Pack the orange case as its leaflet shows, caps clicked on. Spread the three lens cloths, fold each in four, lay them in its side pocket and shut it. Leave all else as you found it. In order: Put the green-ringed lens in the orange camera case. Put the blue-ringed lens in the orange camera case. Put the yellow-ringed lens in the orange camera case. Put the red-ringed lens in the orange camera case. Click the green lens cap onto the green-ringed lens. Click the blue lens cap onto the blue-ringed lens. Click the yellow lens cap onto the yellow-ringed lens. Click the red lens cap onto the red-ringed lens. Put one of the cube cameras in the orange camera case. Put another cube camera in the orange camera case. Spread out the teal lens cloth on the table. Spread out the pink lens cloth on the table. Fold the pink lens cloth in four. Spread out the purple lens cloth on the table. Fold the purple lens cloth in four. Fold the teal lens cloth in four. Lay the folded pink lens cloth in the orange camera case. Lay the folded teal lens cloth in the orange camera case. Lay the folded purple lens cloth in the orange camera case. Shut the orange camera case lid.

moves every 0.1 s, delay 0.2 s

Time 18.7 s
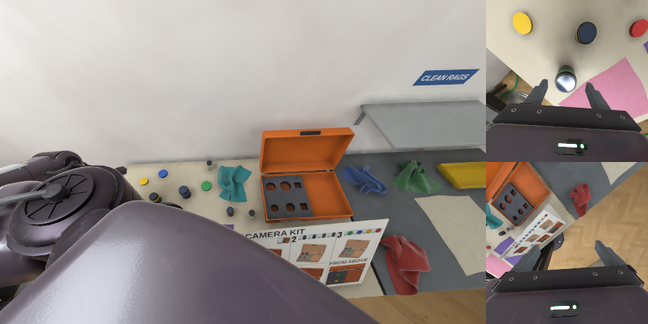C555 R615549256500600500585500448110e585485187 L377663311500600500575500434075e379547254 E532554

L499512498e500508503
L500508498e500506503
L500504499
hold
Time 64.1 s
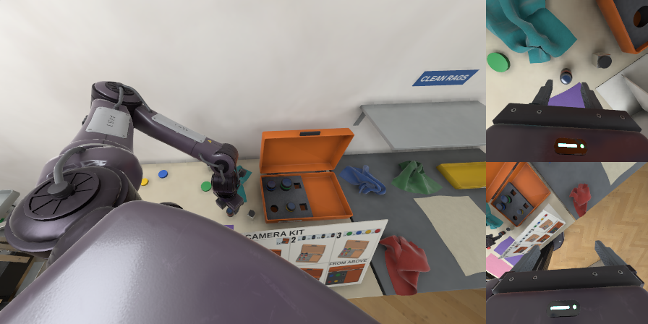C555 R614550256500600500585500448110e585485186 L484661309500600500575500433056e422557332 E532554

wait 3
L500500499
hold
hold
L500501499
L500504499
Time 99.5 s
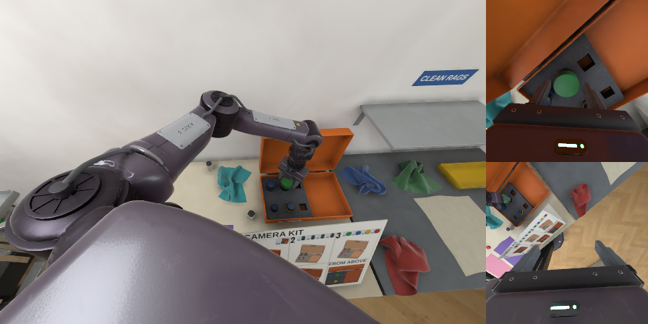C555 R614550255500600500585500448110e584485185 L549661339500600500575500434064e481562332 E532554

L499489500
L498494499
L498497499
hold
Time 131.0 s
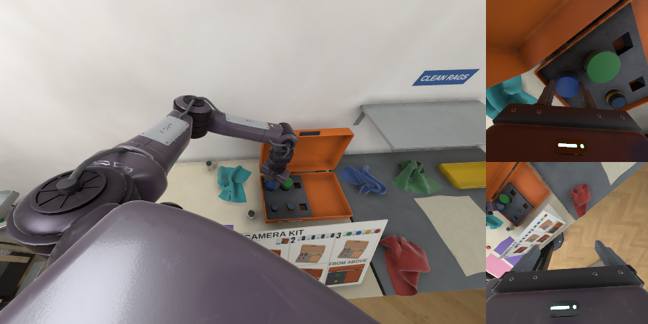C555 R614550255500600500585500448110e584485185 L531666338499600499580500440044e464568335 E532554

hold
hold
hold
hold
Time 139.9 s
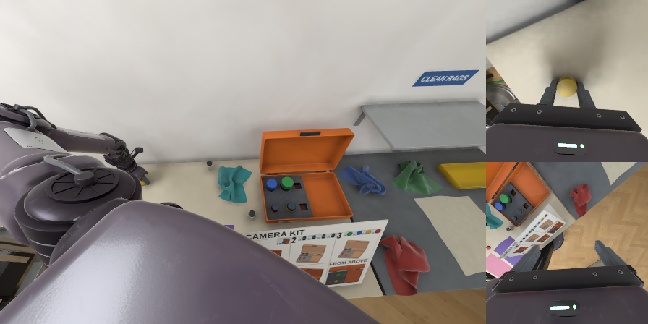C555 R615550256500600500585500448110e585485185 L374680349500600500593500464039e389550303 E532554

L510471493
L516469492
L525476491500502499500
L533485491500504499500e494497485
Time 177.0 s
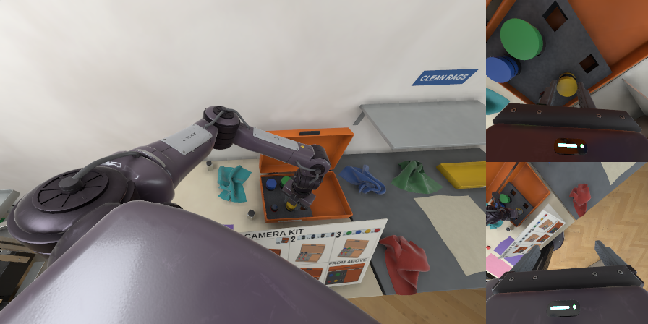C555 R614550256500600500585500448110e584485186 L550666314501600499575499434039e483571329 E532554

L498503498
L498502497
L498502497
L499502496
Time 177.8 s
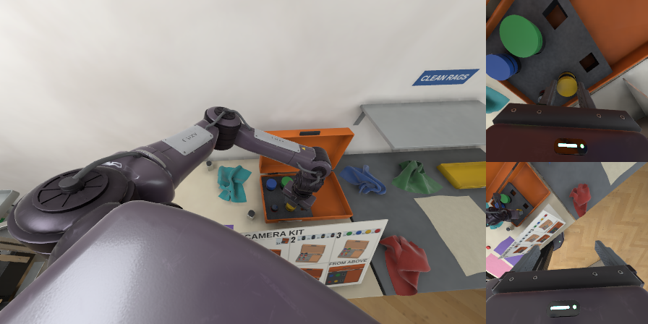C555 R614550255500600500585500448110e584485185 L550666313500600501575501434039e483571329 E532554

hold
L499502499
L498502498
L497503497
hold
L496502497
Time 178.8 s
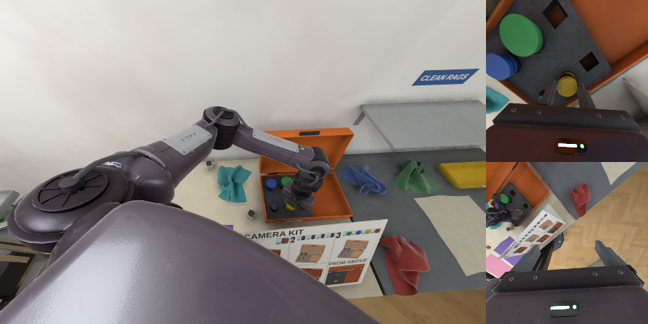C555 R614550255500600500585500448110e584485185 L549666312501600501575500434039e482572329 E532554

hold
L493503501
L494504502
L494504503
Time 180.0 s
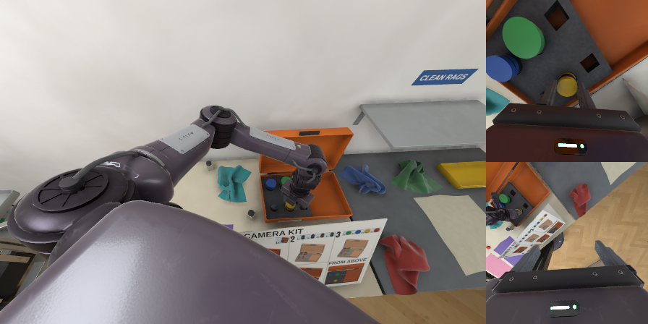C555 R614550256500600500585500448110e584485186 L549666314502600499575498434039e480571330 E532554

L498503504
L498503503
L499503503
L499502501
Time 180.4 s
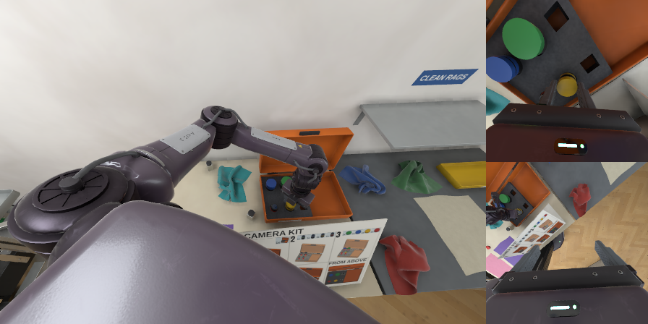C554 R614550256500600500585500448110e584485186 L550666314502600499575498434039e481572330 E532554

L498501501
L498502500500500500500
L498502500
L498502500
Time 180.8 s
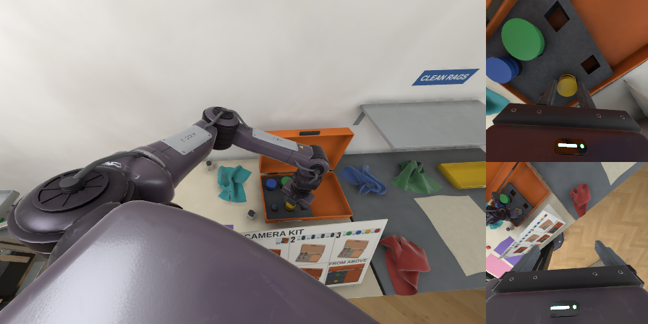C555 R614550256500600500585500448110e584485186 L550667314501600500575499434039e482572329 E532554

L498503500500500500500
L498504500
L498505500500500500500
L498506501500500500500
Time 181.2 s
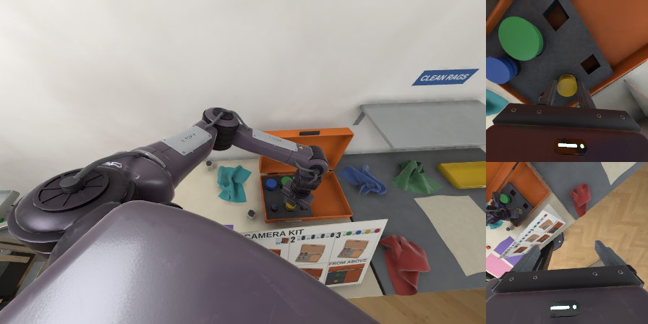C555 R614550255500600500585500448110e584485186 L550668314501600498575498434039e482572329 E532554

L498507501
L498508501499500500500
L498509500
L498510500
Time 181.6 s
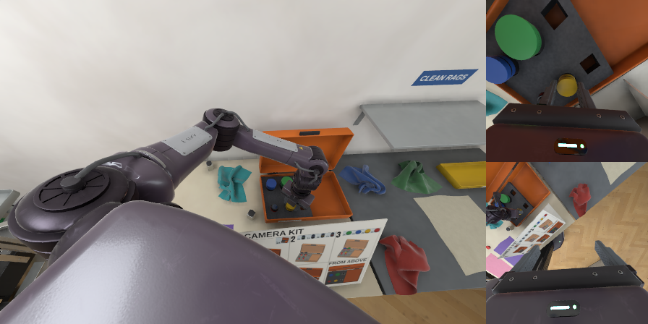C554 R614550256500600500585500448110e584485186 L550668314501600498575498434039e483573329 E532554

L497511500
L497511499500499501500
hold
L497510499499500501500
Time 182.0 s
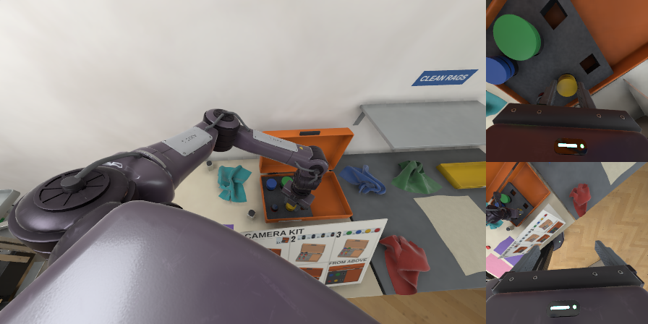C554 R615550256500600500585500448110e584485187 L551669314501600497575498434039e483573329 E532554

L499500500500500500500
hold
hold
hold
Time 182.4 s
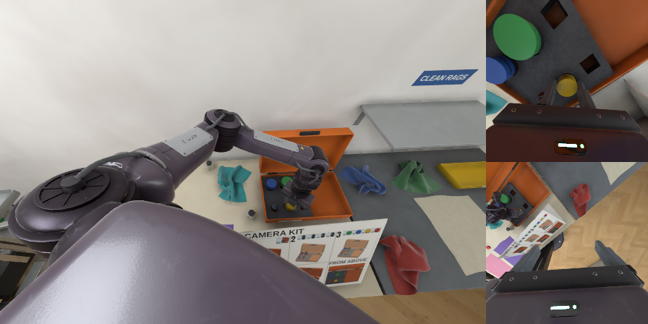C555 R614550256500600500585500448110e584485186 L550668313500600498575498434039e483573329 E532554

hold
hold
L499498500
L499497500
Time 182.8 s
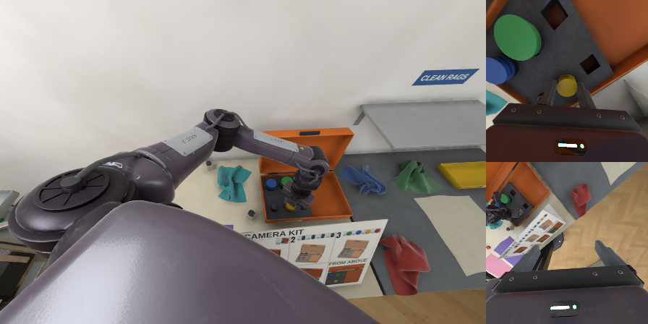C555 R614549255500600500585500448110e584485186 L550668313500600498575499434039e483573328 E532554

L499496500
L499495499
hold
hold
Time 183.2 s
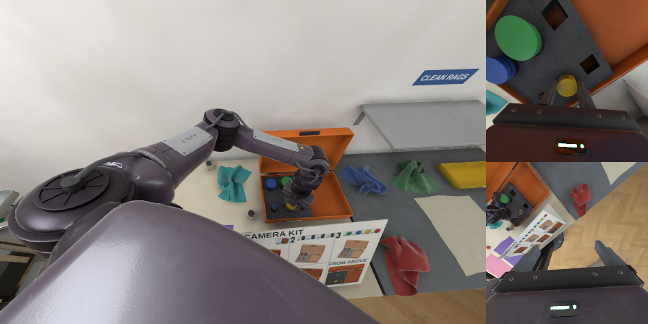C555 R614550255500600500585500448110e584485185 L550667313500600498575498434039e482572328 E532554

hold
L499502500
L499504500
L498503500
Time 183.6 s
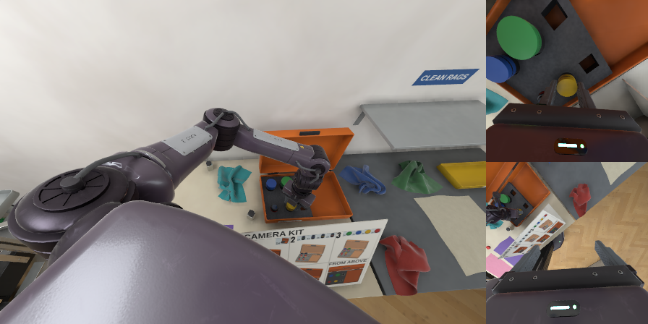C555 R614550255500600500585500448110e584485185 L550667313500600498575498434039e482573328 E532554

L498500500500500500513
hold
hold
hold
hold
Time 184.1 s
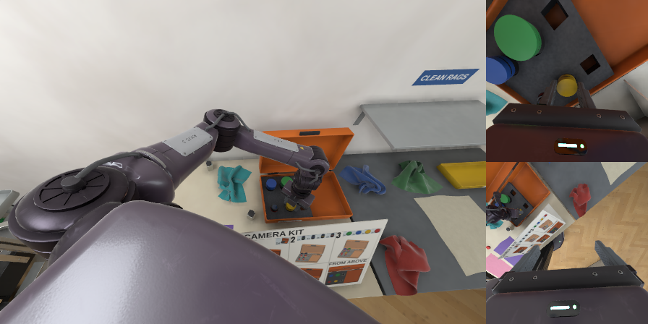C555 R614550255500600500585500448110e584485185 L550668313500600497575498434039e482573328 E532554

L499500499
L499499499
L499497499
L499495500
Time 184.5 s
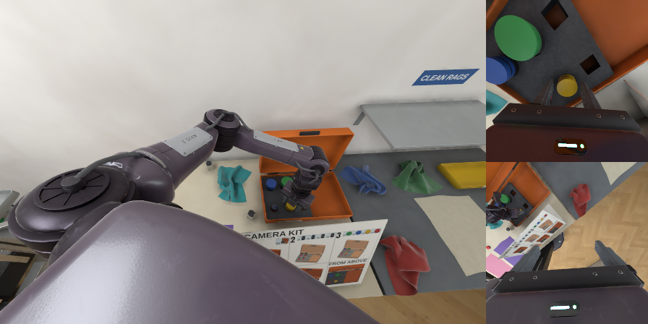C555 R614550255500600500585500448110e584485185 L550668313500600497575498434052e483573328 E532554

L498491500
L498486500
L499485500
L499486499
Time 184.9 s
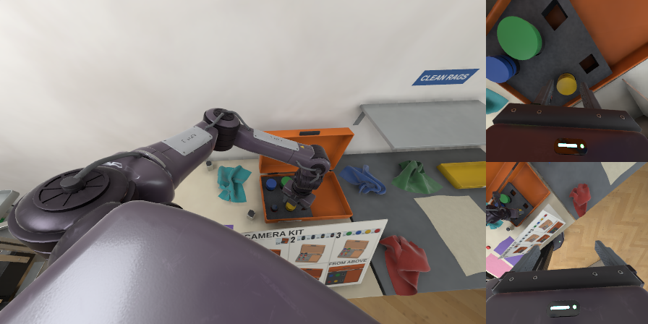C555 R614550255500600500585500448110e584485185 L550665313500600497575498434052e482571329 E532554

L499489499
L498493500
L498496500
hold
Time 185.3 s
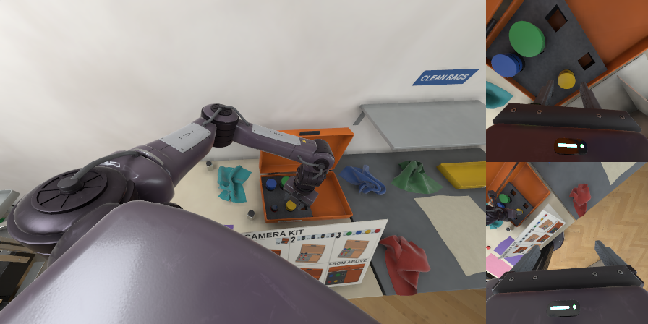C555 R614550255500600500585500448110e584485185 L550660313500600498575498434052e482570330 E532554

hold
hold
L495499500500500499503e499495502
L490499501e495492505
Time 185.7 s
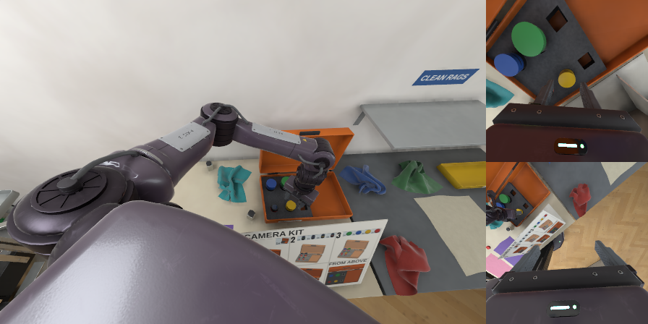C555 R614550255500600500585500448110e584485185 L550660313500600498575499434052e482569330 E532554

L482497503501500500500e490491507
L475496505e482492509
L466495507501500500503e470494511
L459495508501501500500e463495511
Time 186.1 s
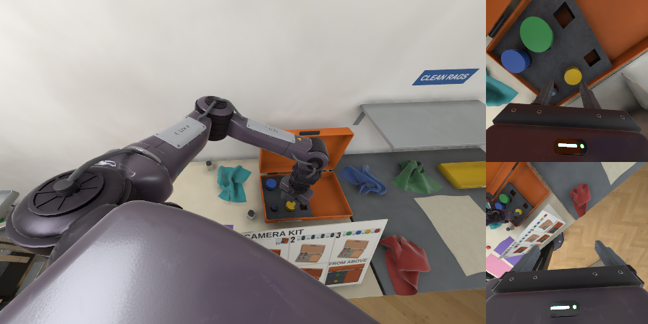C555 R614550255500600500585500448110e583485185 L543659315500600498575499434055e476565333 E532554

L457495508e461495509
L456496508501500500500e460494507
L456498508
L457499506
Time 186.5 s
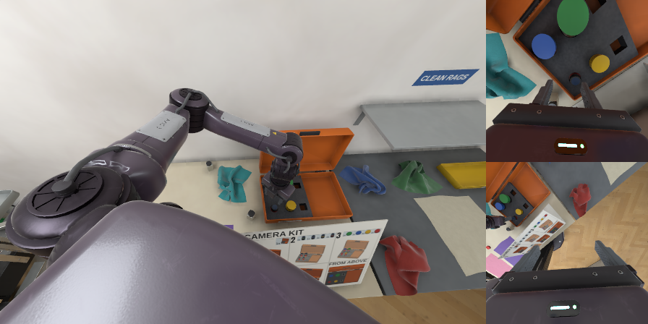C555 R614550255500600500585500448110e584485185 L525657318501600500575500434055e458563337 E532554

L457501506
L456502506
L456502505
L457502505e459491491
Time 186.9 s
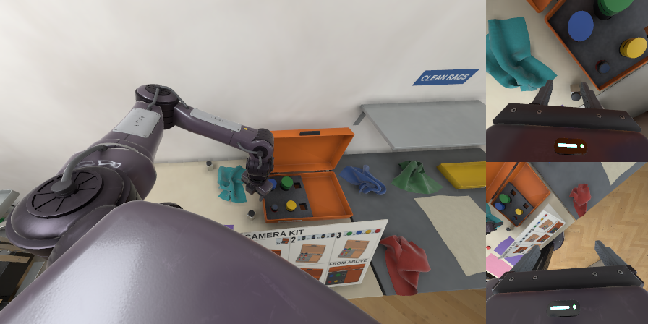C555 R614549255500600500585500448110e584485185 L506657322500600500575500434055e439561337 E532554

L456503505
L457503504
L457503501500498500500
L457503500500496500500
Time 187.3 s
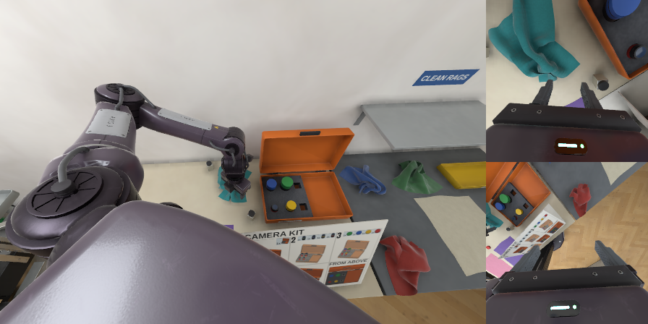C555 R614550255500600500585500448110e584485185 L487658324501600500575500434055e420558331 E532554

L457504497500493500500
L456505495500491500500
L457505494500490500500
L458504493500490500500
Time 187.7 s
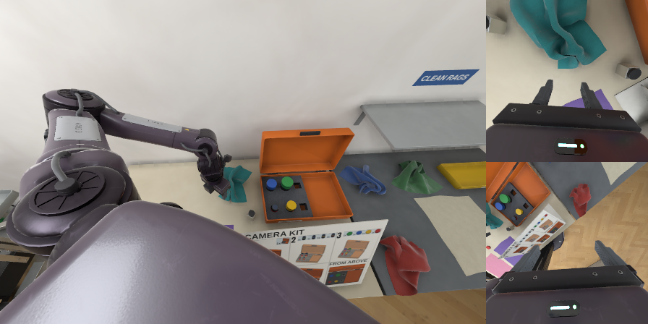C555 R614550255500600500585500448110e584485185 L468660323501600500581499442055e402555319 E532554

L457504492500490500500
L457505492500489500500
L459506491500490500500
L460507488500491500500
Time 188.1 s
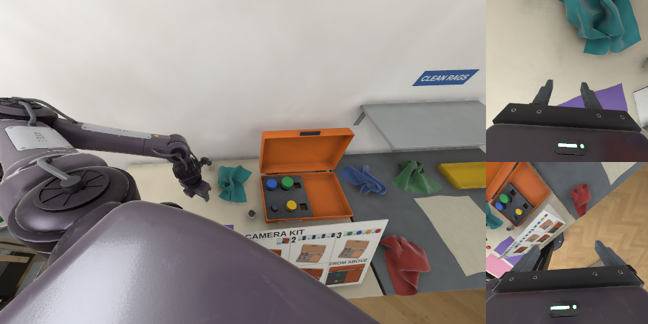C555 R615550256500600500585500448110e585485186 L449663320501600500590499456055e389550304 E532554

L463509484
L466511481
L472511481500499501500
L479509483
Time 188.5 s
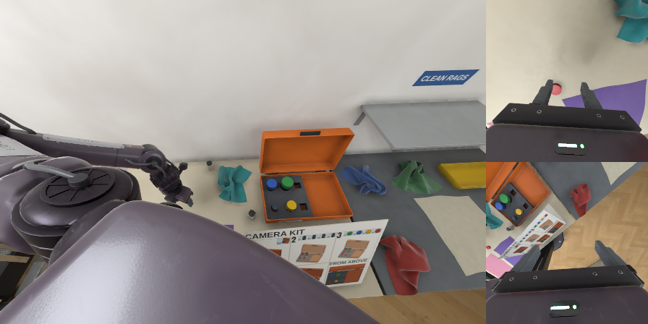C555 R615549256500600500585500448110e585485186 L432667314501600500593499463055e383544292 E532554

L486506488
L492503493
L497501496
hold
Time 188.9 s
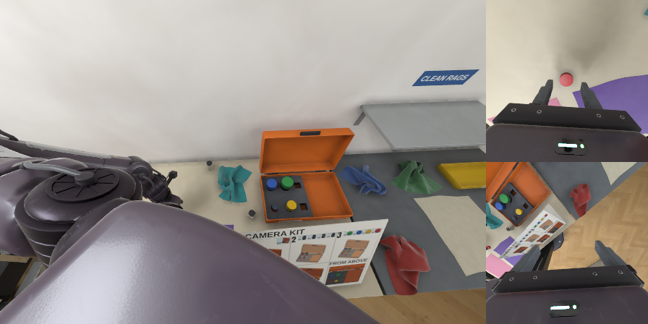C555 R615550256500600500585500448110e585485186 L426670309500600500593500464055e383541289 E532554

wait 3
L501499499
L502500498
hold
hold
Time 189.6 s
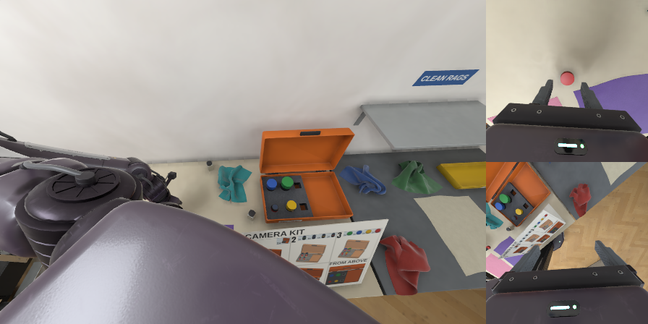C555 R615550256500600500585500448110e585485186 L426670309500600500593500464055e383541289 E532554

L500499499
hold
L500500499500500500497
L500502499
L500505499
L500508499
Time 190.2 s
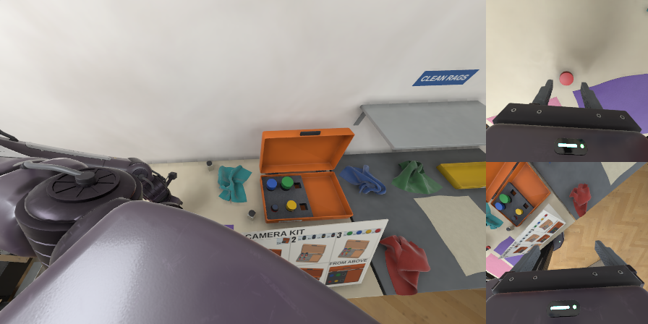C555 R615550256500600500585500448110e585485186 L426671309500600500593500464055e383542290 E532554

L499511499
L499514499501501500500
L500515499
L500513499
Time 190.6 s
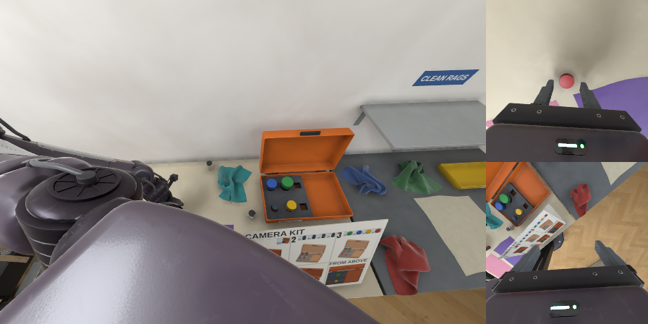C555 R615550256500600500585500448110e585485186 L426676309500600500593500463052e384544294 E532554

L500509499
L500505498
L500502499
hold
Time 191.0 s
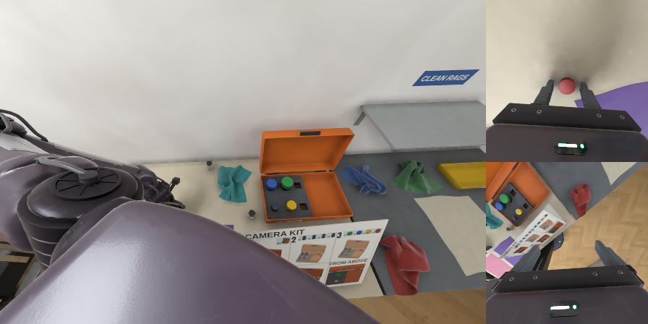C555 R615550256500600500585500448110e585485186 L426681308500600500593500463052e386547298 E532554

hold
L500500499500500500468
hold
hold
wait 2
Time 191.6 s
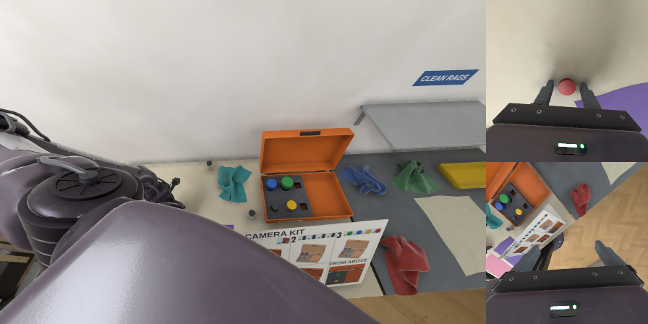C555 R615550256500600500585500448110e585485186 L425681309500600500593500463046e386547298 E532554

hold
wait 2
L501496499
L502491500
L503483501
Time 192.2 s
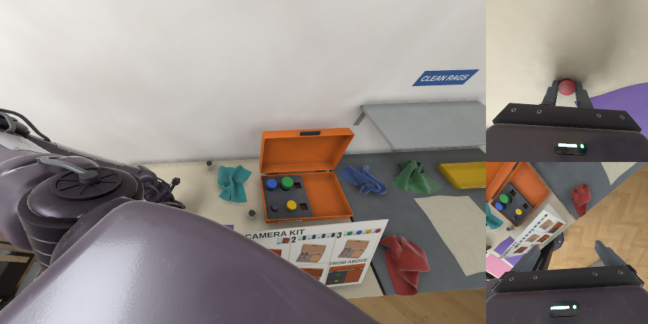C555 R615550256500600500585500448110e585485186 L426681308500600500593500463033e386547298 E532554

L505477501500499500500
L510472504
L517471507500501500500
L525478511500504500500
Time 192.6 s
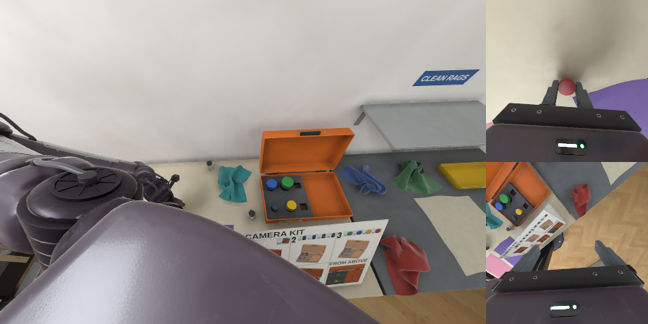C555 R615550256500600500585500448110e585485186 L427673309500600500593500464033e383543292 E532554

L533486514500506500500
L537491515500507500500
L538492516500508500500
L539493515500508500500
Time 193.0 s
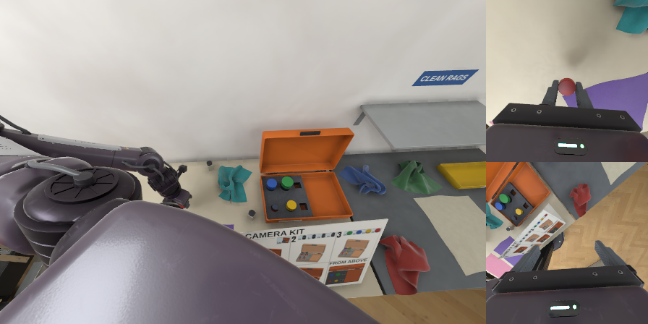C555 R615550256500600500585500448110e585485186 L440664315500600500591500457033e386546298 E532554

L539494512500507500500
L540494509500506500500
L541494506500506500500
L541494503500505500500
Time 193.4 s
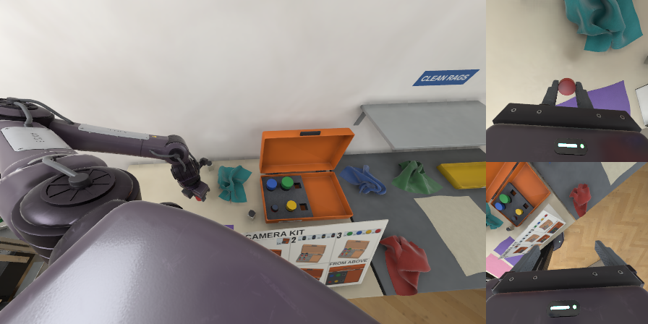C555 R615550256500600500585500448110e585485186 L457661321500600500585500447033e396554312 E532554

L541495500500504500500e536511530
L542496499500504500500
L542496499500504500500
L542496497500504500500
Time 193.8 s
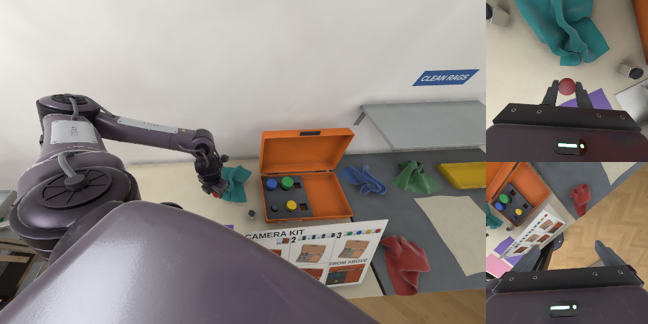C555 R615550256500600500585500448110e585485186 L476659323500600500581500441033e411559325 E532554

L542495497501505500500
L542496496501504500500
L542497494500503499500e543506513
L541499491e544505510
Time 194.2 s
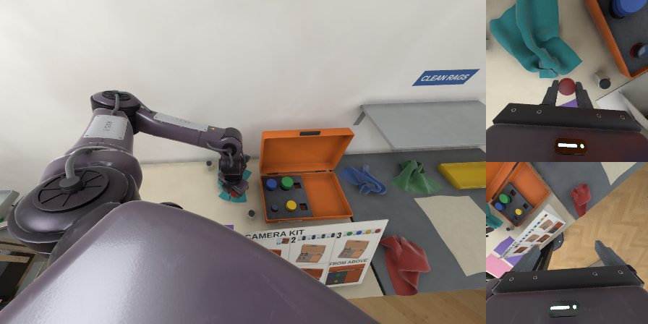C555 R614550255500600500585500448110e584485185 L494657322500600500577500436033e429563334 E532554

L540500489500501500500e546500509
L540500488e549498506
L539501487e545501502
L538503486e541506498
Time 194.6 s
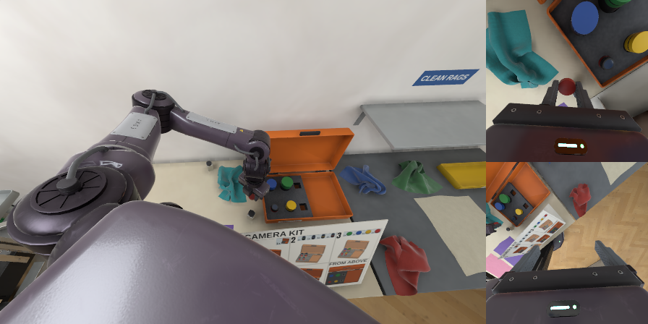C555 R614550255500600500585500448110e584485185 L513657318500600500575500434033e449564337 E532554

L535506487e539507495
L525512491
L515516495
L508514498
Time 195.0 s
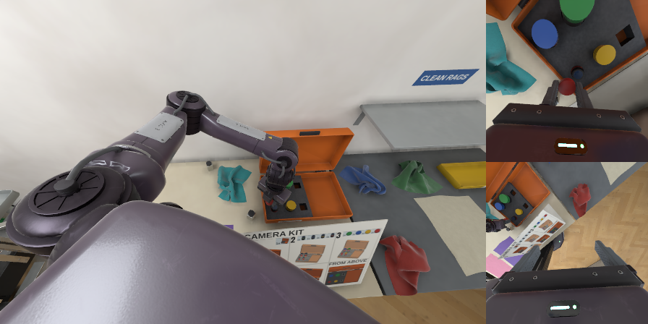C555 R614550255500600500585500448110e584485185 L529660313500600500575500434033e465567336 E532554

L503509499
L500504499
hold
hold
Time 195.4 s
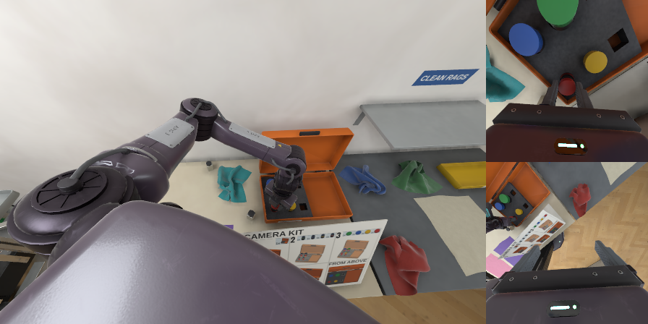C555 R614550255500600500585500448110e584485185 L533665312500600500575500434033e468570334 E532554

hold
hold
L498499501
L497499501
hold
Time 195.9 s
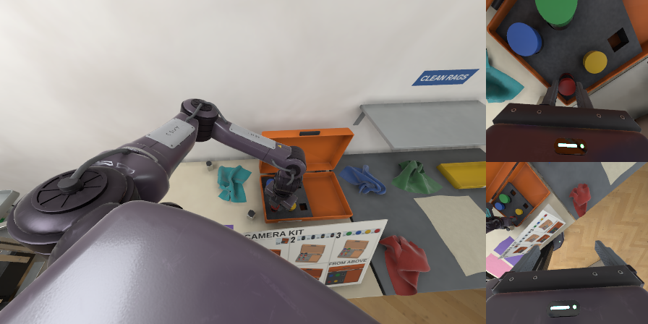C555 R614550255500600500585500448110e584485185 L533665312500600500575500434033e468570334 E532554

hold
hold
L499502499
L499504499
L499504499
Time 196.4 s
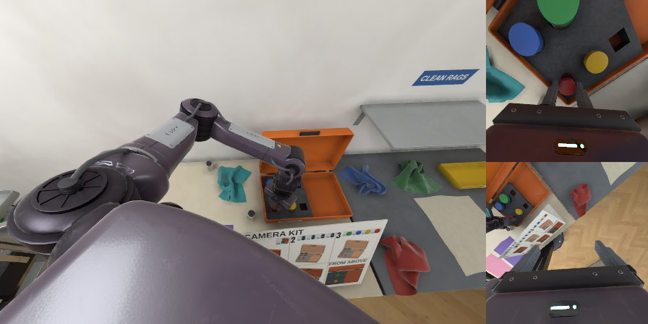C555 R614550255500600500585500448110e584485185 L533666312500600500575500434033e468570334 E532554

L499503499
hold
hold
L499500499
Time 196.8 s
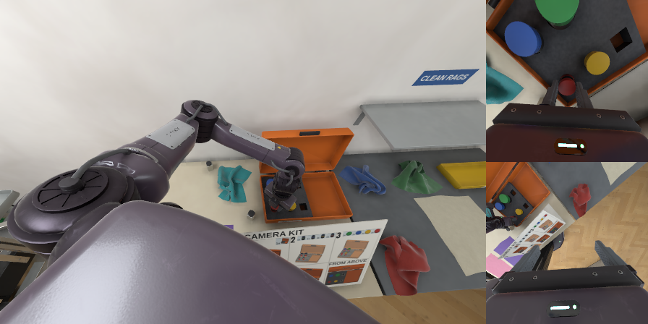C555 R614550255500600500585500448110e584485185 L533667312500600500575500434033e468571334 E532554

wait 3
L498500499
L498501499
L499502500
L499503500
L499503499
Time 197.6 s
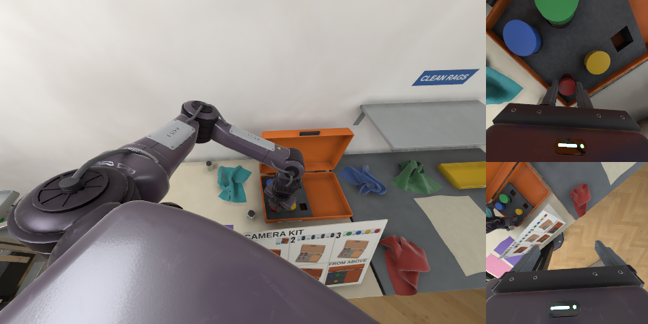C555 R614550255500600500585500448110e584485185 L533668312500600500575500434033e468571334 E532554

hold
L498503500
L498503499
hold
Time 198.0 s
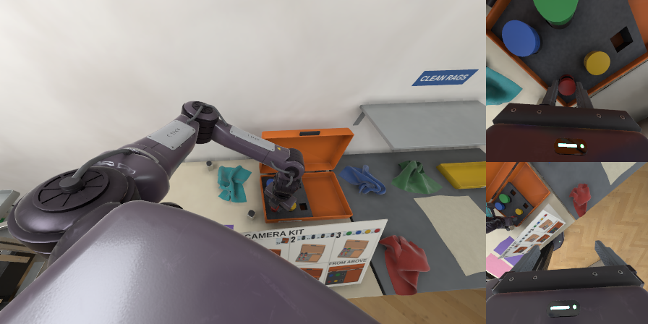C555 R614550255500600500585500448110e584485186 L533668312501600500575500434033e468571334 E532554

hold
L497502500
hold
L498502501
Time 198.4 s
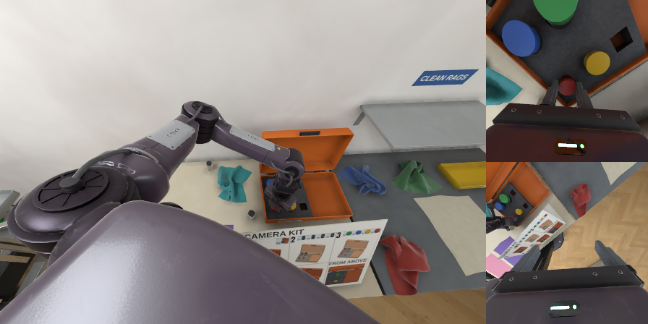C555 R614550255500600500585500448110e584485186 L533668312501600500575500434033e468571334 E532554

L499502501
L500503500
L499503499
L498502498
